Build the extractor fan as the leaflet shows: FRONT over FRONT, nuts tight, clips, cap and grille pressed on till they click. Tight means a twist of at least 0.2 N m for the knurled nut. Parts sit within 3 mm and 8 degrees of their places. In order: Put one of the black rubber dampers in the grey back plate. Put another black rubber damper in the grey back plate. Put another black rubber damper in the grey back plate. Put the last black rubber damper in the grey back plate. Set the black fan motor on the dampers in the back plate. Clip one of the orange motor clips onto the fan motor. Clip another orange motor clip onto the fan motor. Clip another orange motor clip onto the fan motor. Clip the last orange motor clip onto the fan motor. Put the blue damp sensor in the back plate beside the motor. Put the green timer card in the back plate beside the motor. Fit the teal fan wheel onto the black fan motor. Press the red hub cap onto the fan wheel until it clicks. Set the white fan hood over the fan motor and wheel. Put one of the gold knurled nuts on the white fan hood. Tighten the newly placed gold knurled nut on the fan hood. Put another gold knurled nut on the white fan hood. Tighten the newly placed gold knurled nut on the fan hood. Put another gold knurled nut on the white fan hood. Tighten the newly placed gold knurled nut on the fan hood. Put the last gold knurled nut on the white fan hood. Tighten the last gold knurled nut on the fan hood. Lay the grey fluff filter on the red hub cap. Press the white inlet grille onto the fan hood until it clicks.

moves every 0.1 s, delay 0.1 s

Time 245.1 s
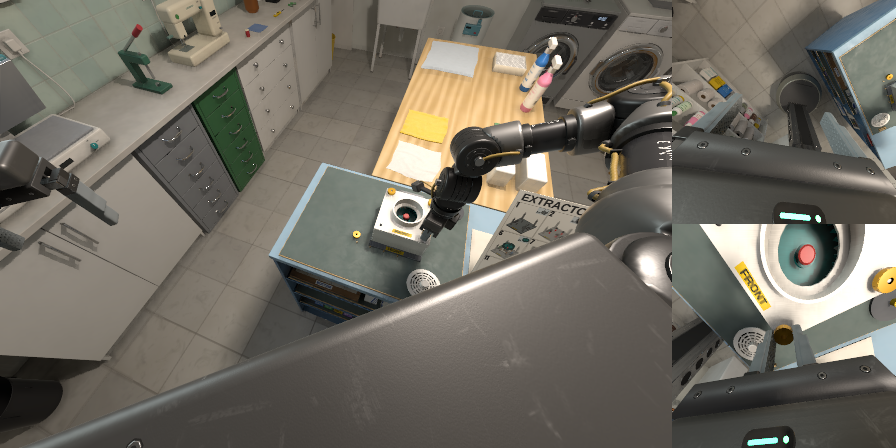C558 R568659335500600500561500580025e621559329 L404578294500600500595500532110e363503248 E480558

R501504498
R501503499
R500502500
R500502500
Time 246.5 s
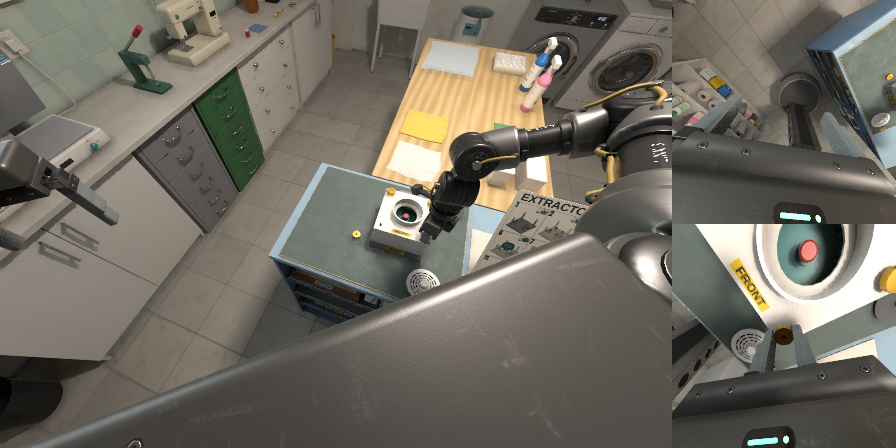C558 R568662335500600500561500579025e621561329 L404578294500600500595500532110e363503249 E480558

R499501500500529500500
R499501500500547500500
R499501500500559500500e500501500
R499501500500562500500
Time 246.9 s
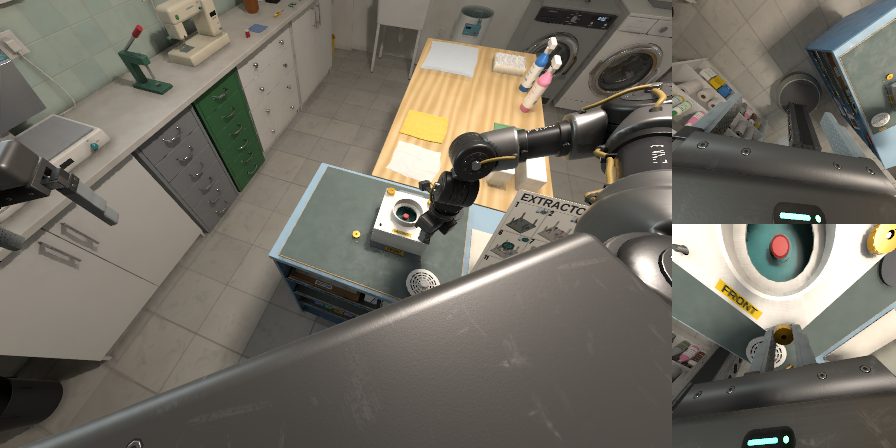C558 R568662335500600500588500548025e621562329 L404578294500600500595500532110e362503249 E480558

R499501500500562500500
R499501500500562500500e501501500
R499501500500562500500
R500501500500562500500
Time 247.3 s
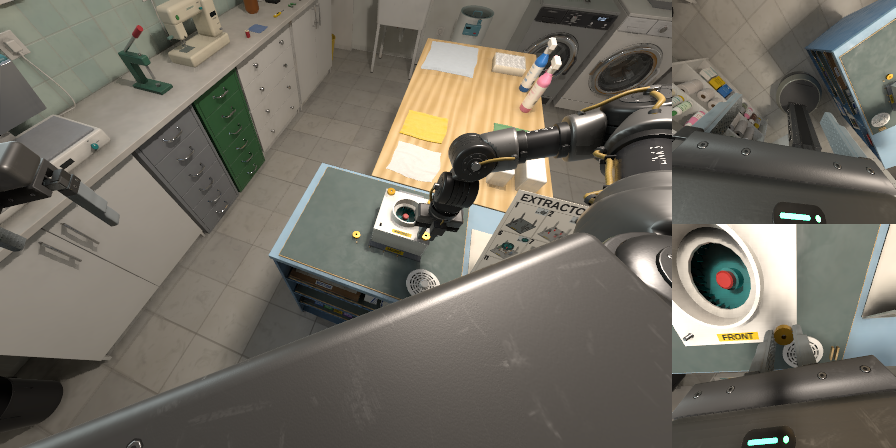C558 R568662335500600500595500470025e621563329 L404579294500600500595500532110e362503249 E480558

R500501500500562500500
R500501500500563500500e500501500
R500501500500562500500
R500501500500563500500
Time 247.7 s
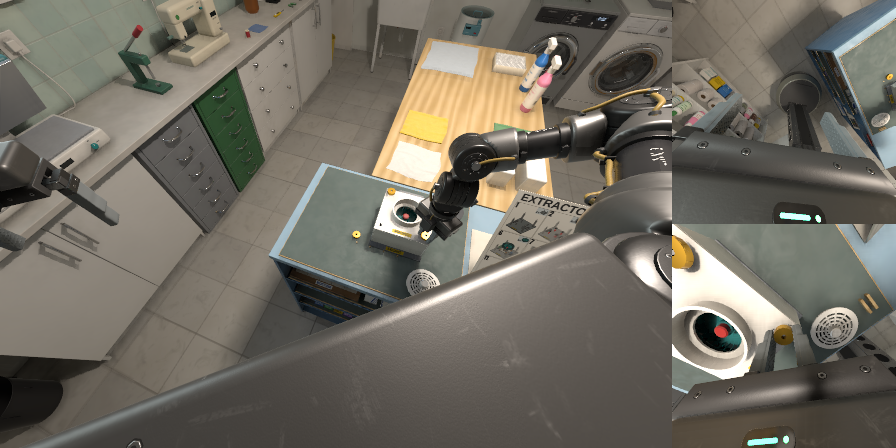C558 R568662335500600500544500410025e621563328 L404578294500600500595500532110e363503249 E480558

R500501500500563500500
R500501500500562500500e499501500
R500501500500562500500
R500501500500562500500
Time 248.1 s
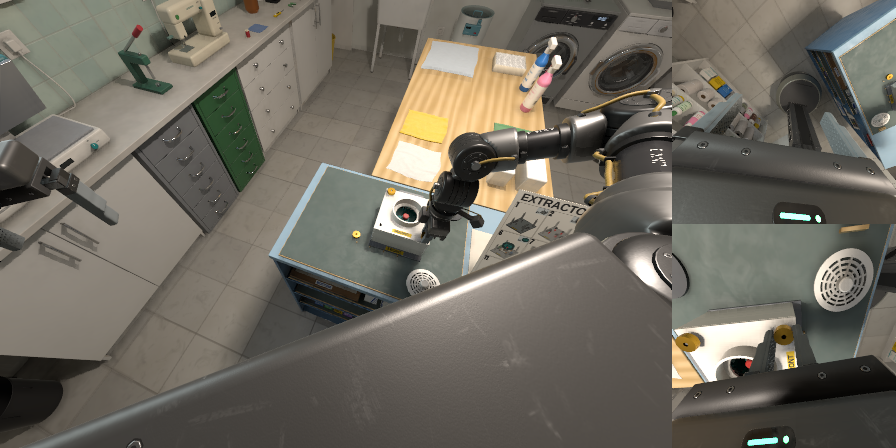C558 R568662335500600500466500406025e621564328 L404578294500600500595500532110e363503249 E480558

R500501500500563500500
R500501500500562500500e501500500
R500501500500562500500
R500501500500559500500
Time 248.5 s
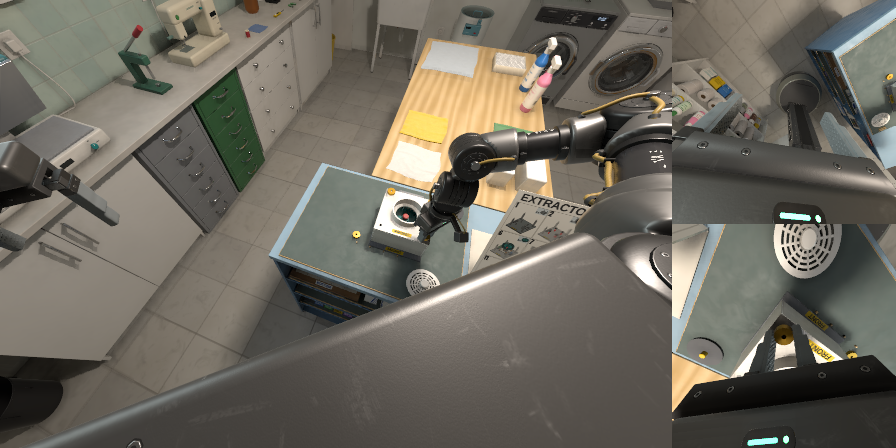C558 R568662335500600500408500460025e621564328 L404579294500600500595500532110e362503249 E480558

R500501500500539500500
R500501500500518500500
R499501500500504500500
hold
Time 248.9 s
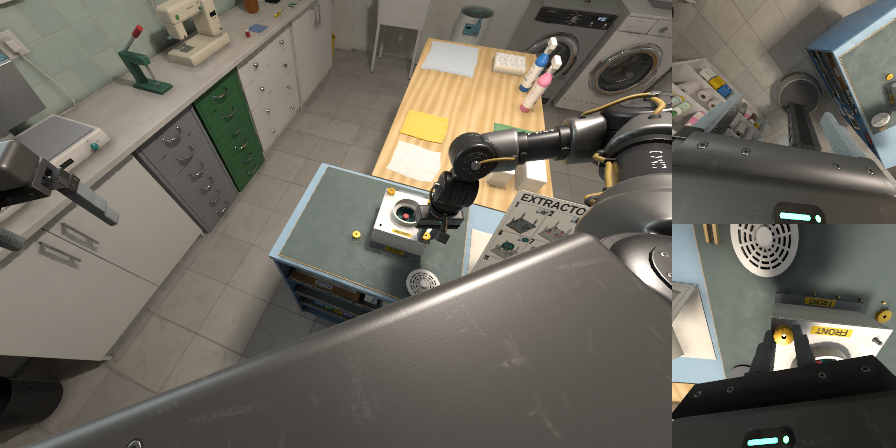C558 R568662335500600500400500504025e622565328 L404578294500600500595500532110e363503249 E480558

hold
hold
R500501499500496500515
R500501499500488500507
R500501500500468500500
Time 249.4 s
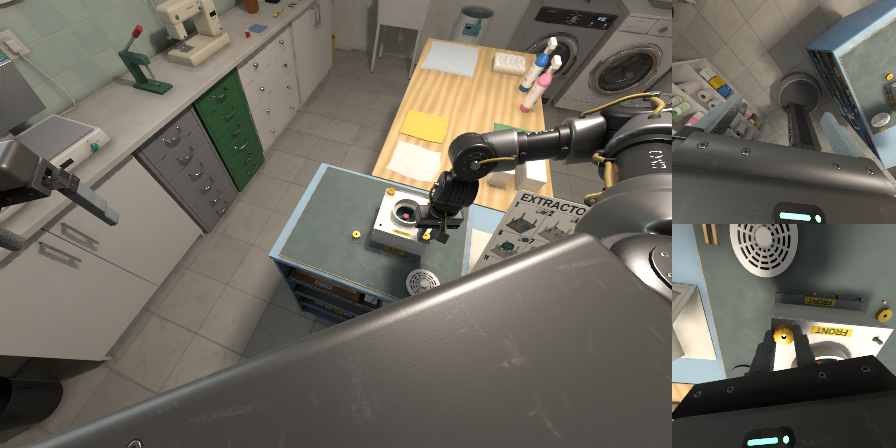C558 R568662335500600500400500504027e621565328 L404578294500600500595500532110e362503249 E480558

R500500500500449500500e499498501
R500499500500436500500
R500499499500433500500
R500500500500432500500e499498501
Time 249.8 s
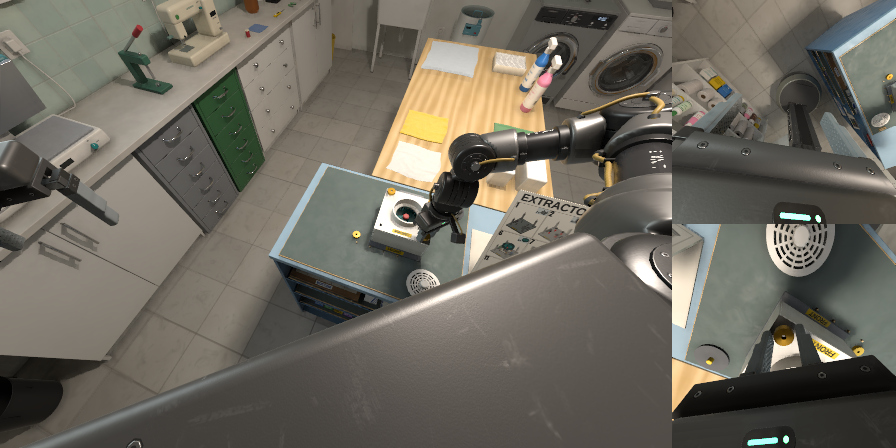C558 R568662335500600500414500450032e621564328 L404578294500600500595500532110e363503249 E480558

R500500500500433500500
R500500500500432500500
R500500500500433500500e499498501
R500500500500432500500
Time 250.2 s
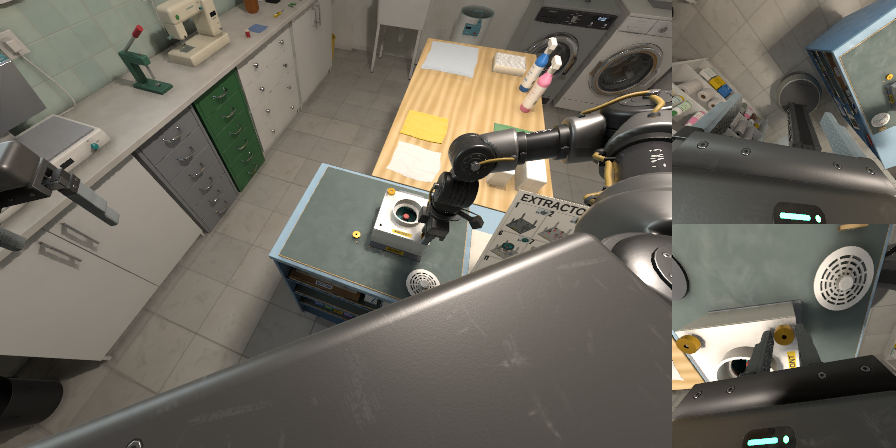C558 R568662335500600500484500401032e621564328 L404579294500600500595500532110e363503249 E480558

R500499500500432500500
R500500499500431500500e499496502
R500500499500432500500
R500500500501432500500
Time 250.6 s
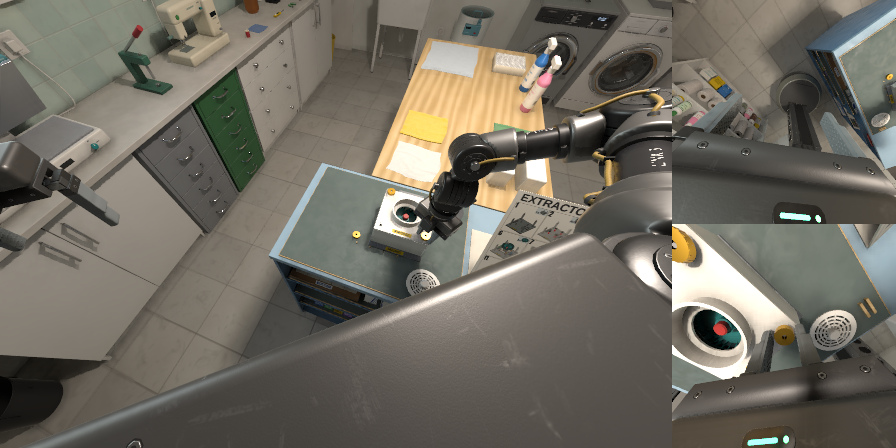C558 R568662335500600500566500425032e621563328 L404579294500600500595500532110e363503249 E480558

R500500500500432500500
R500500500500432500500e500497501
R500500500500432500500
R500500500500432500500
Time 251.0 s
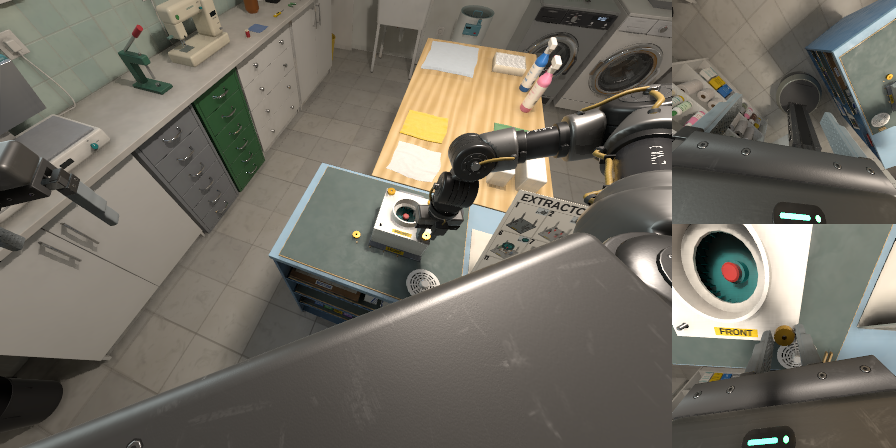C558 R568662335500600500600500504032e621562329 L404578294500600500595500532110e363503249 E480558

R500500500500432500500
R500500500500433500500e500497501
R500500500500433500500
R500499500500432500500
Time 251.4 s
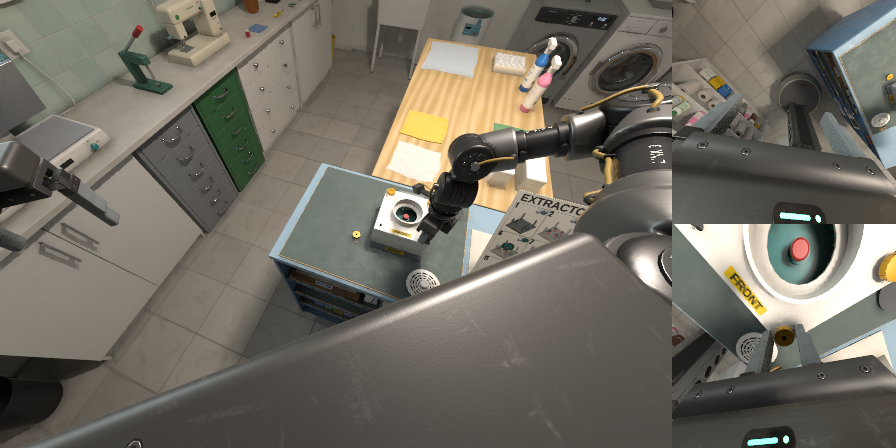C558 R568662335500600500561500580032e620562329 L404579294500600500595500532110e363503249 E480558

R500500499500432500500
R500500499500432500500e501496501
R500500500500432500500
R500499500500432500500
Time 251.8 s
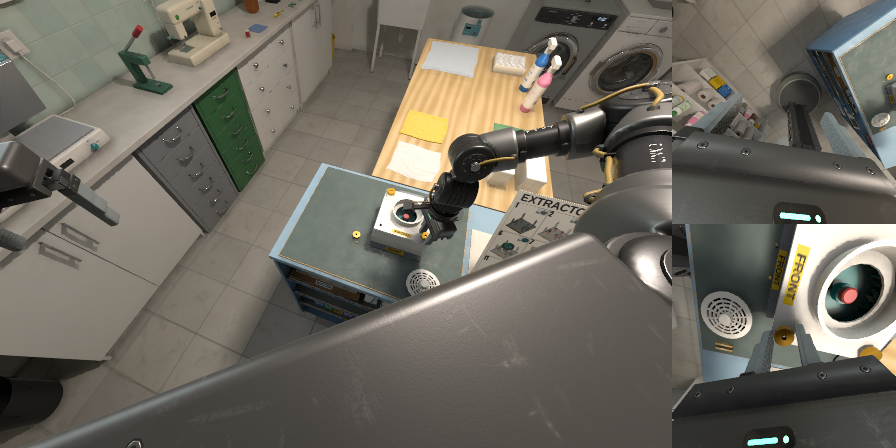C558 R568662335500600500477500597032e620561329 L404579294500600500595500532110e363503249 E480558

R500500500500437500500
R500500499500457500500
R500500500500480500500
hold
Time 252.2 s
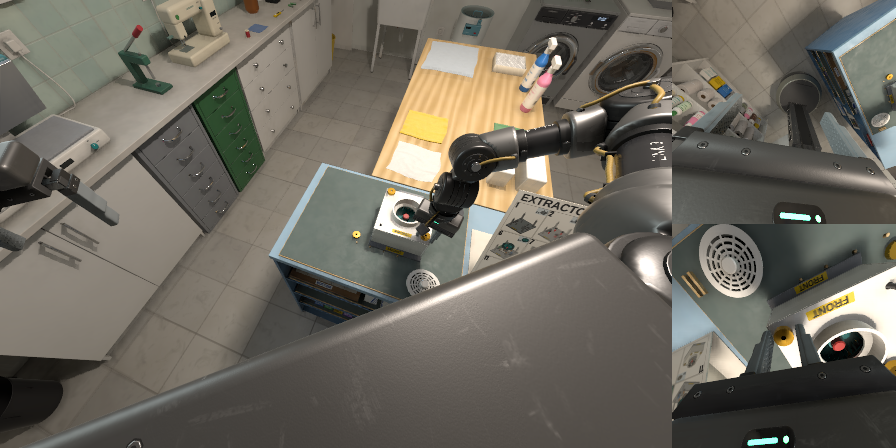C558 R568662335500600500415500552032e620561329 L404579294500600500595500532110e363503249 E480558

hold
hold
R500500500500504500468
R500500500500511500500e499496502
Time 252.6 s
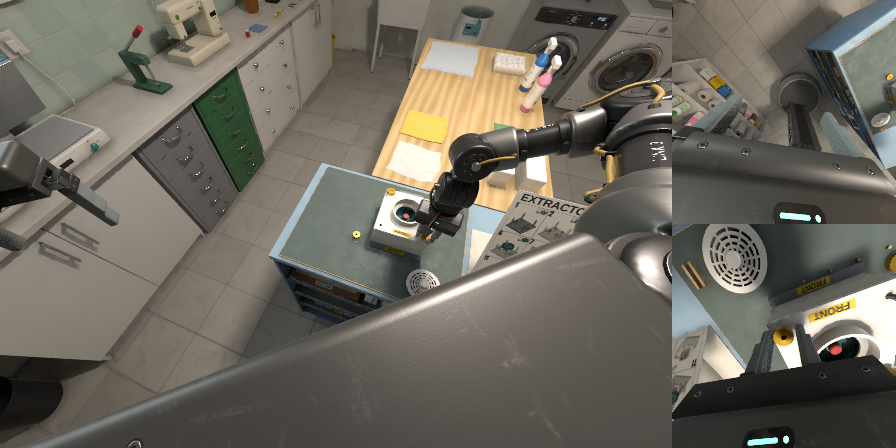C558 R568662335500600500413500549032e620561329 L404579294500600500595500532110e363503249 E480558

R500500500500531500500
R500500500500551500500
R500500500500565500500
R500500500500567500500
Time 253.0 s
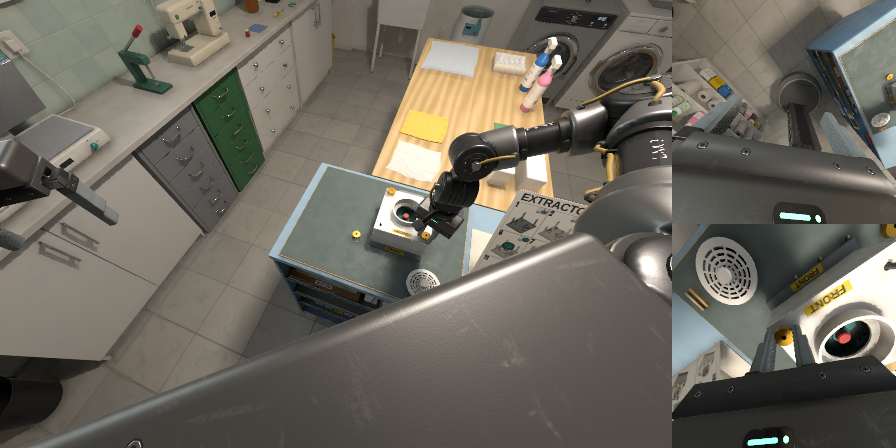C558 R568662335500600500435500576023e620560330 L404578294500600500595500532110e363503249 E480558

R500500500500569500500e501502499
R500500500500568500500
R500500500500568500500
R500500500500568500500e501500500
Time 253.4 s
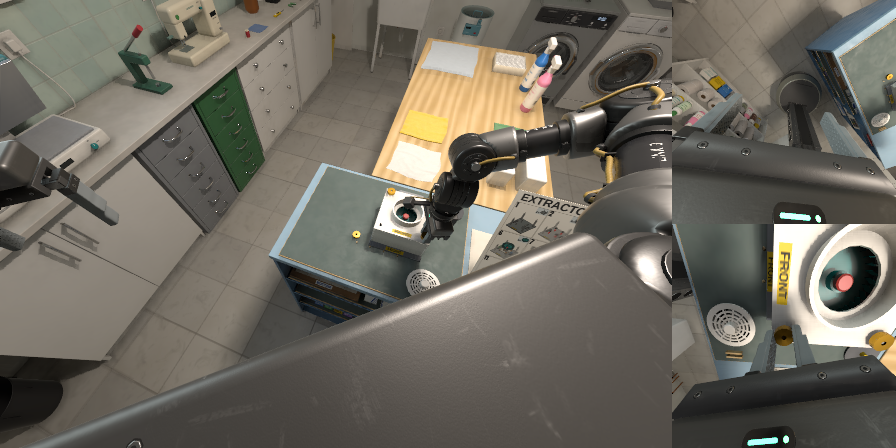C558 R568662335500600500517500598023e620561329 L404579294500600500595500532110e363503249 E480558

R500500500500568500500
R500500500500568500500
R500500500500568500500
R499500500500568500500e500501500
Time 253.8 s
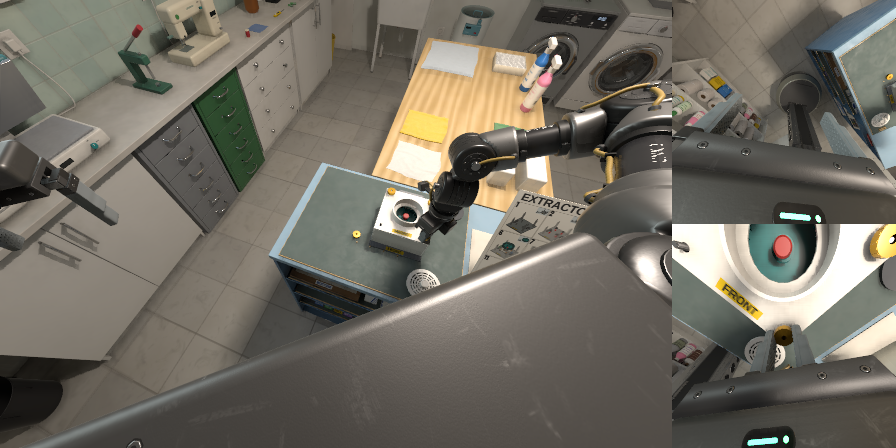C558 R568662335500600500587500549023e621562329 L404578294500600500595500532110e363503249 E480558

R499500500500568500500
R499500500500568500500
R499500500500569500500
R499500500500569500500e501500500
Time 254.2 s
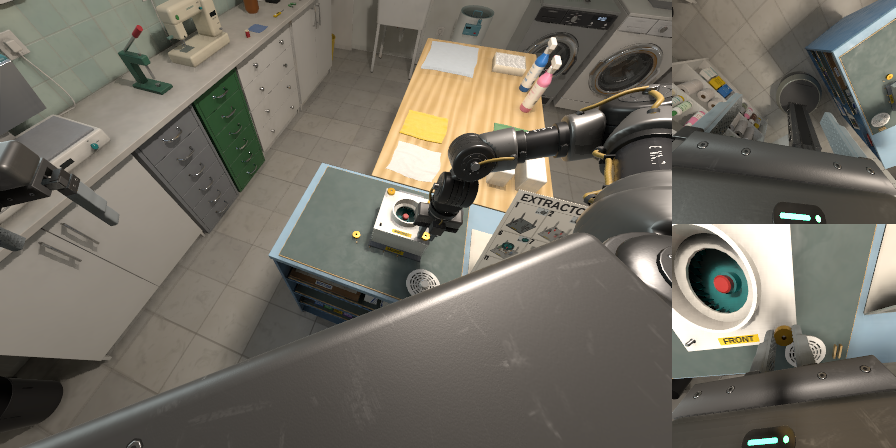C558 R568662335500600500593500464023e621563329 L404578294500600500595500532110e362503249 E480558

R499500500500568500500
R499500500500568500500
R499500500500568500500
R499500500500568500500e501502499
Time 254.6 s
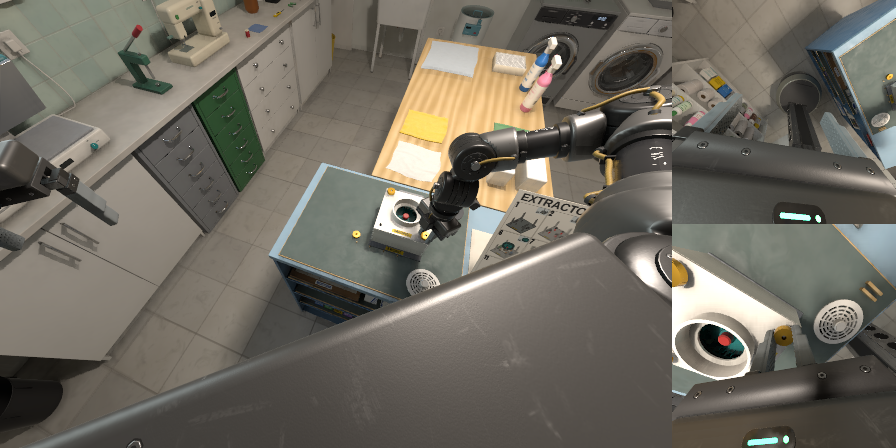C558 R568662335500600500530500405023e621563328 L404578294500600500595500532110e363503249 E480558

R499500500500568500500
R499500500500568500500
R499500500500568500500e501500500
R499500500500568500500
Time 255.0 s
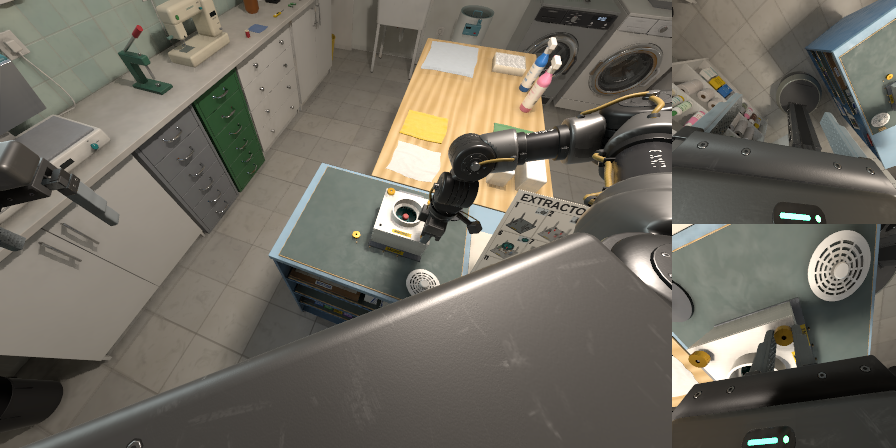C558 R568662335500600500445500416023e621564328 L404578294500600500595500532110e362503249 E480558

R499500500500568500500
R499500500500564500500
R499500500500543500500
R499500500500521500500
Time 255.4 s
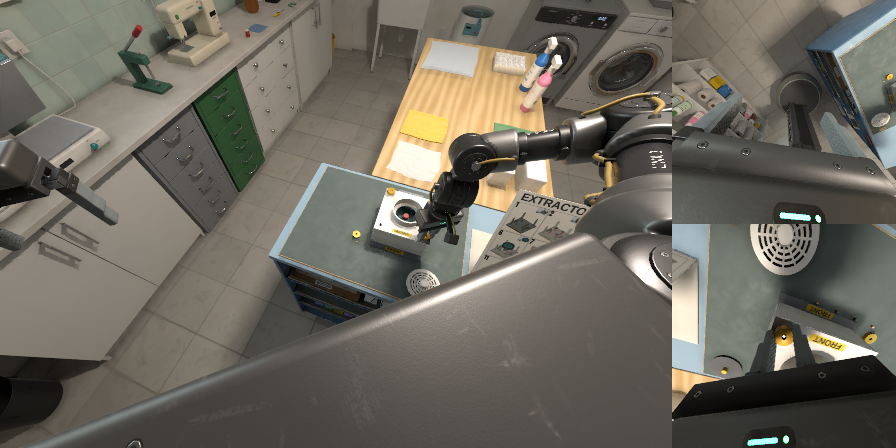C558 R568662335500600500401500488023e621565328 L404578294500600500595500532110e362503249 E480558

hold
hold
hold
R500500500500495500514
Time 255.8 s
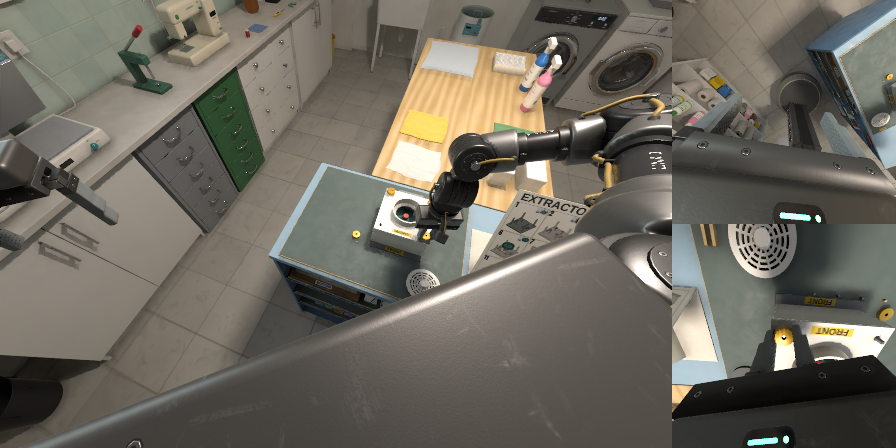C558 R568662335500600500400500506023e622565327 L404578294500600500595500532110e362503249 E480558

R500500500500488500509
R500500500500468500500e499497501
R500500500500449500500
R500500500500436500500
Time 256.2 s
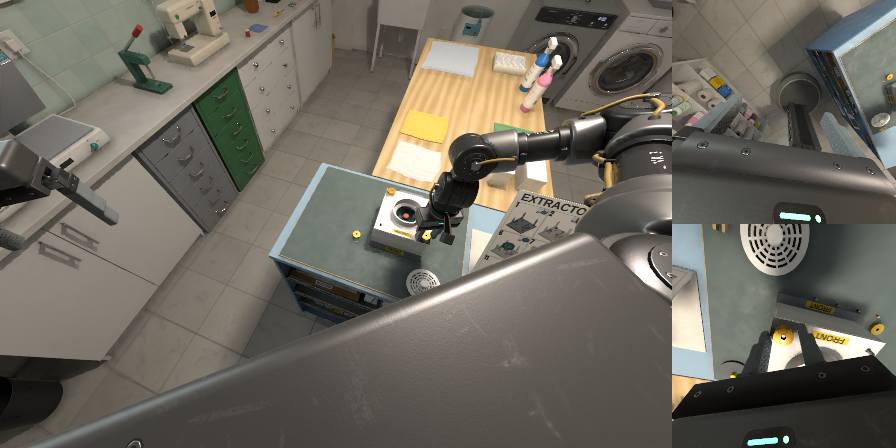C558 R568662335500600500402500481032e622565327 L404578294500600500595500532110e363503249 E480558

R500500500500432500500e499498501
R500500500500432500500
R500499500500432500500
R500500500500432500500e499498501
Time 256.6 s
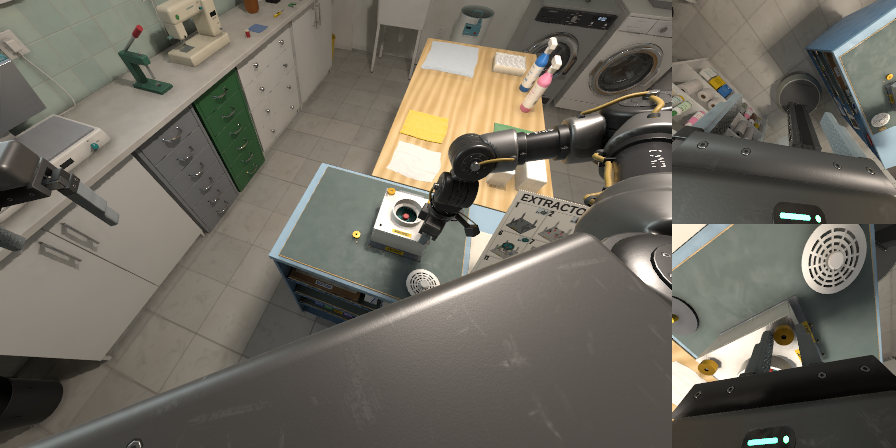C558 R568662335500600500451500413032e621564328 L404578294500600500595500532110e363503249 E480558

R500500499500431500500
R500500500500432500500
R500500499500431500500e498497502
R500500500501432500500
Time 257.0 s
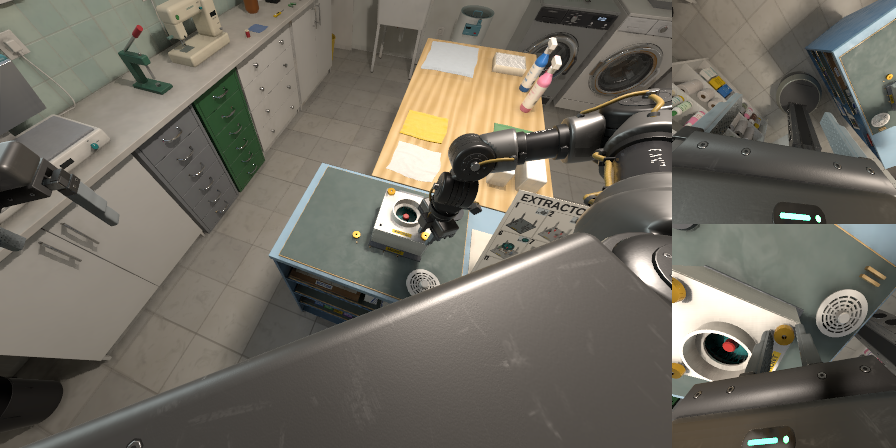C558 R568662335500600500537500407032e621564328 L404579294500600500595500532110e363503249 E480558

R500500500501432500500
R500499500500432500500
R500500500500432500500e500497501
R500500500500432500500
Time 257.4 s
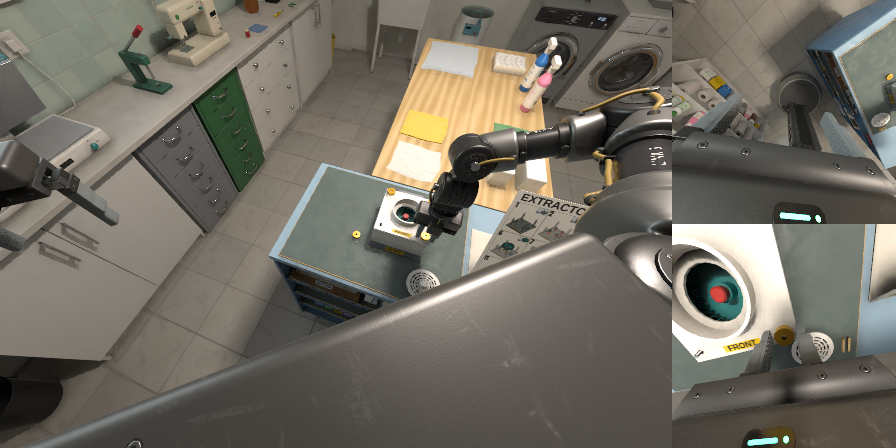C558 R568662335500600500595500470032e621563328 L404578294500600500595500532110e363503249 E480558

R500500500500432500500
R500499500500432500500e499497501
R500500500500432500500
R500500500500431500500
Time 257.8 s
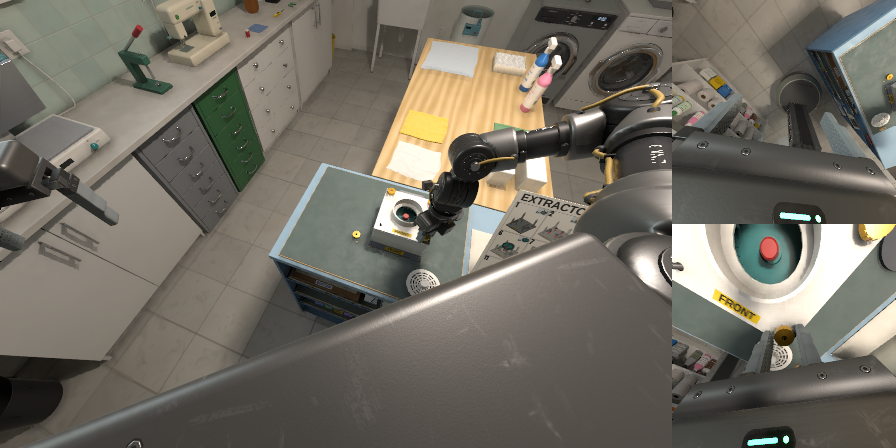C558 R568662335500600500584500555032e620562329 L404578294500600500595500532110e363503249 E480558

R500500499500432500500e499498501
R500499500500432500500
R500500500500432500500
R500500500500431500500e500497501
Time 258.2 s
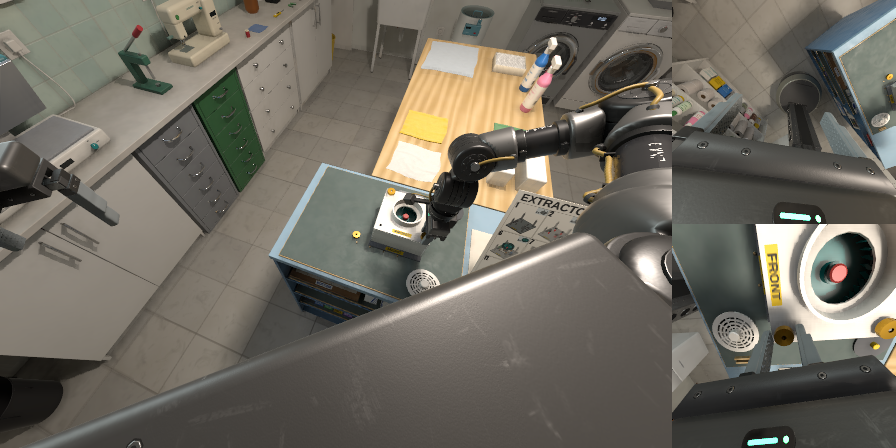C558 R568662335500600500510500599032e620561329 L404579294500600500595500532110e363503249 E480558

R500500500500432500500
R500500500500433500500
R500500499500436500500
R500500499500456500500e500497501
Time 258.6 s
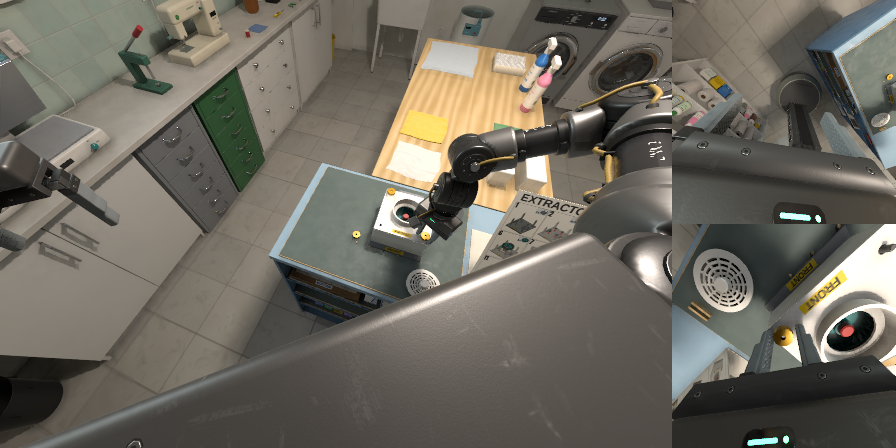C558 R568662335500600500430500571032e620561330 L404579294500600500595500532110e363503249 E480558

R500500500500479500500
hold
hold
hold
R500499500500504500468
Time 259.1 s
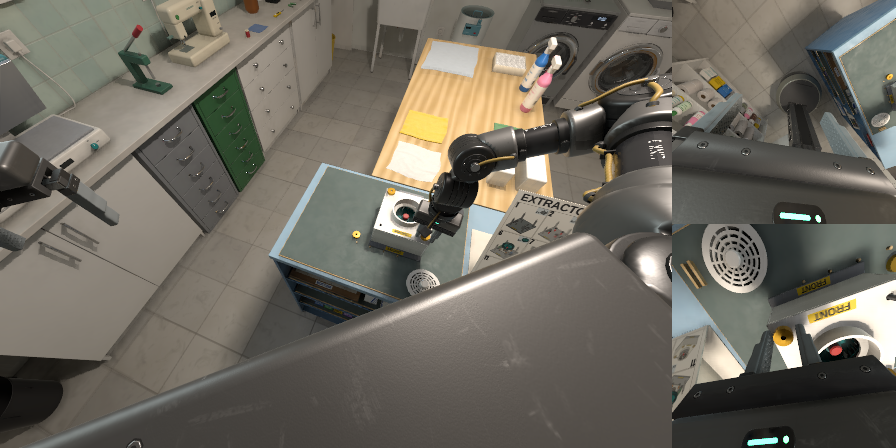C558 R568662335500600500412500548032e619560330 L404579294500600500595500532110e363503249 E480558

R500499500500511500500
R500500500500531500500
R499500500500551500500
R500500500500565501500
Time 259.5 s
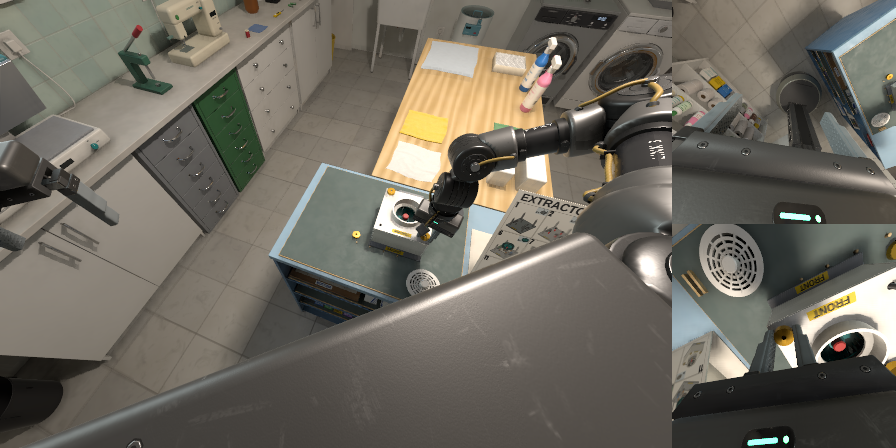C558 R568662335500600500421500562025e619560330 L404578294500600500595500532110e362503249 E480558

R500500500500568501500e502500498
R500500500500568500500
R500500500500568500500
R499500500500569500500
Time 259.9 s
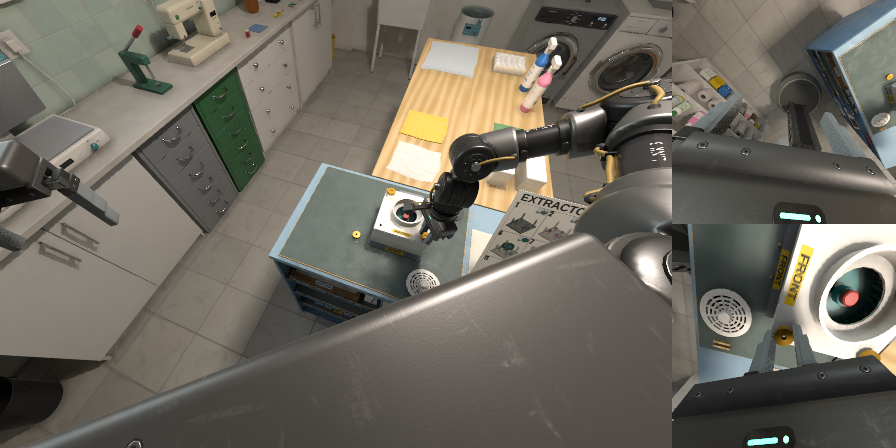C558 R568662335500600500494500600025e620561330 L404579294500600500595500532110e363503249 E480558

R499500500500568500500
R499500500500568500500e500501500
R499500500500568500500
R500500500500568500500
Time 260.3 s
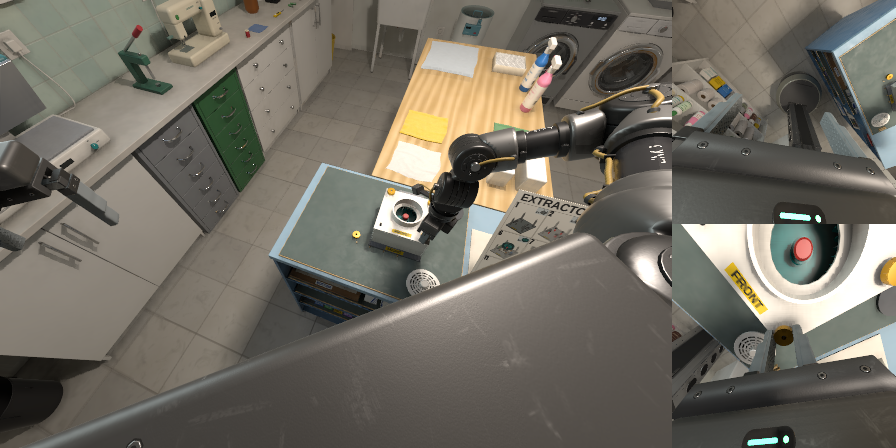C558 R568662335500600500574500567025e620562329 L404578294500600500595500532110e362503249 E480558

R500500500500568500500e502501499
R500500500500569500500
R500500500500568500500
R499500500500568500500
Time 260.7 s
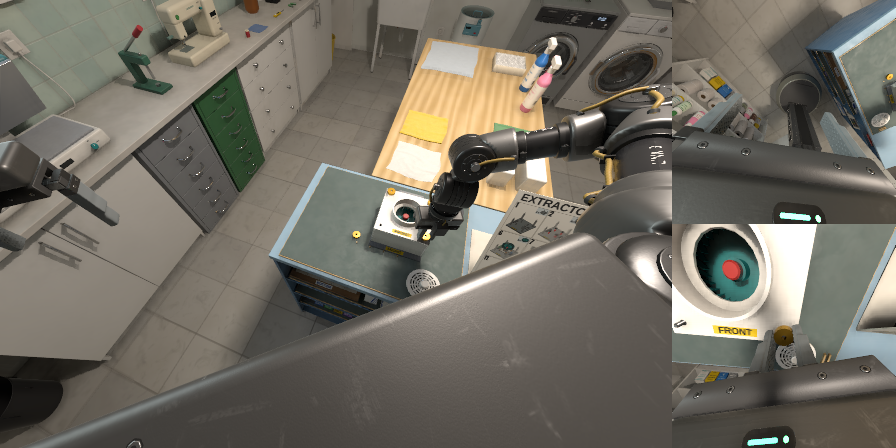C558 R568662335500600500599500485025e621563329 L404579294500600500595500532110e363503249 E480558

R499500500500569500500e501501500
R499500500500568500500
R499500500500568500500
R499500500500568500500e501500500
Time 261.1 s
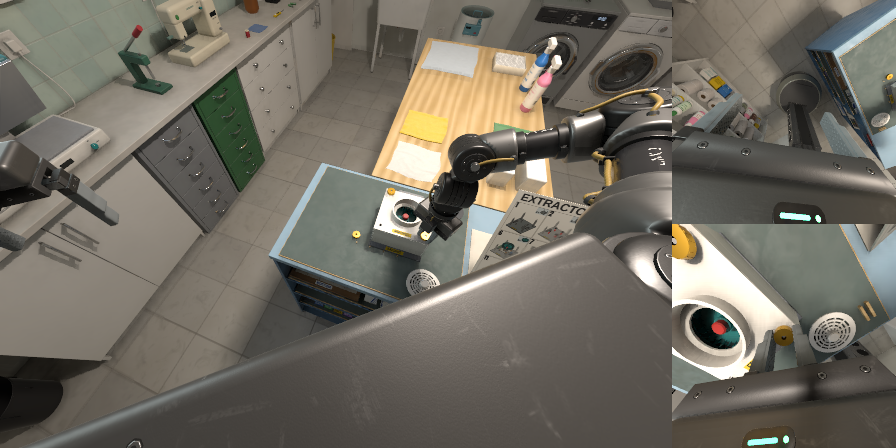C558 R568662335500600500551500414025e621563328 L404578294500600500595500532110e362503249 E480558

R500500500500569500500
R500500500500568500500
R500500500500568500500
R500500500500568500500e502501499
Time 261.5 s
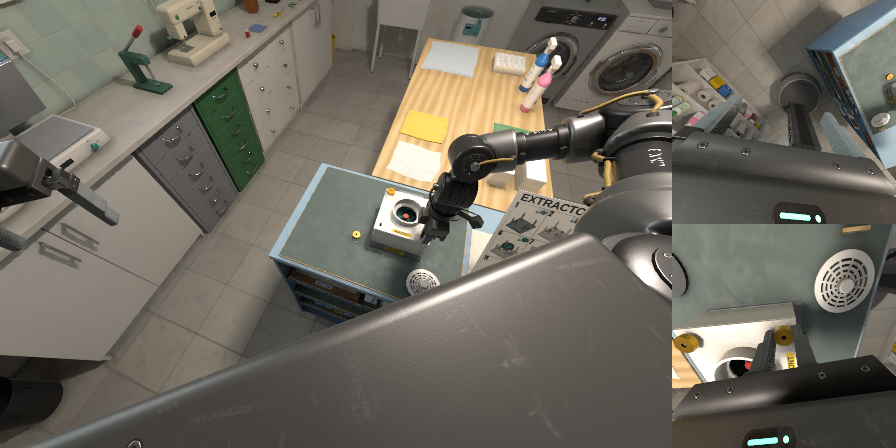C558 R568663335500600500465500406025e621564328 L404579294500600500595500532110e363503249 E480558

R499500500500568500500
R499500500500569500500
R499500500500565500500e501500500
R499500500500544500500
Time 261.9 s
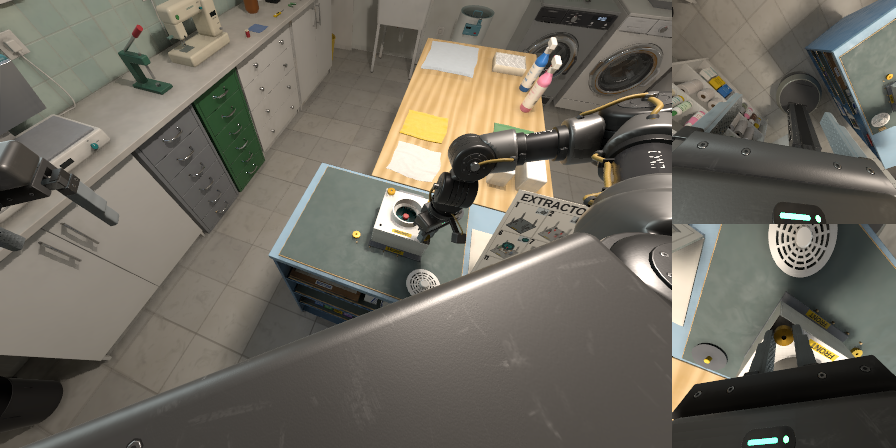C558 R568662335500600500406500467025e621565328 L404578294500600500595500532110e362503249 E480558

hold
hold
hold
R500500500500496500515
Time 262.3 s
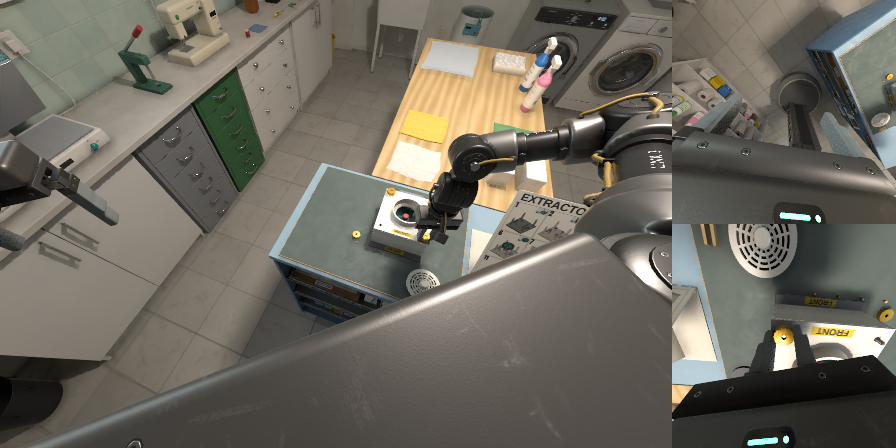C558 R568663335500600500400500506025e621565328 L404578294500600500595500532110e362503249 E480558

R500500500500489500507
R500500500500469500500
R500500500500449500500
R500500500500435500500
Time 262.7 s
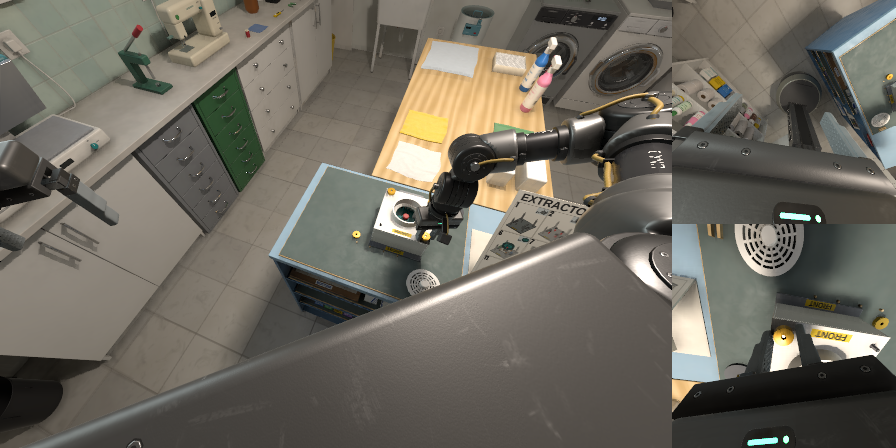C558 R568663335500600500400500490032e621565328 L404578294500600500595500532110e363503249 E480558

R500500500500433500500e501497501
R500499499500432500500
R500499500500432500500
R500500500500432500500e499498501
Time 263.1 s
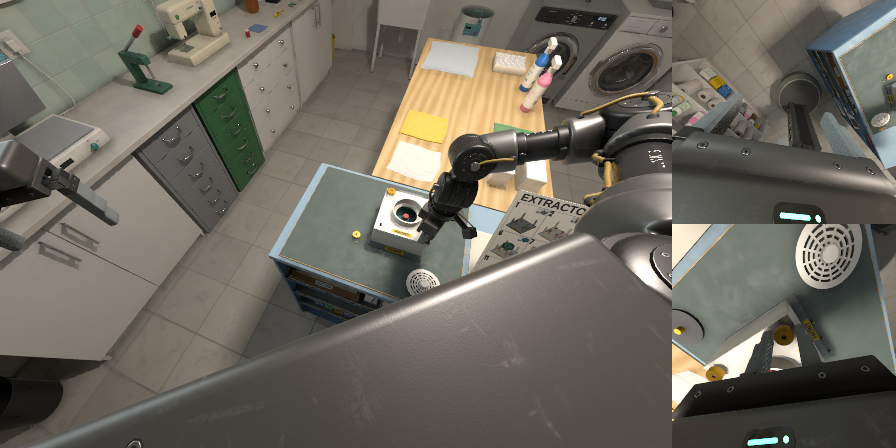C558 R568663335500600500442500419032e621564328 L404578294500600500595500532110e363503249 E480558

R500500500500431500500
R500500500500432500500
R500500499500432500500e499496502
R500500499500433500500
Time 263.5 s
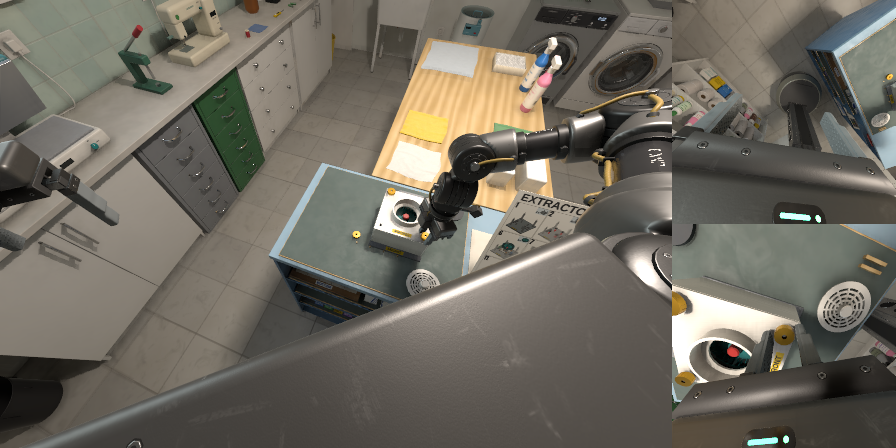C558 R568663335500600500527500404032e621564328 L404579294500600500595500532110e363503249 E480558

R500500500500432500500
R500500500500432500500
R500500500500432500500e501497501
R500500500500431501500
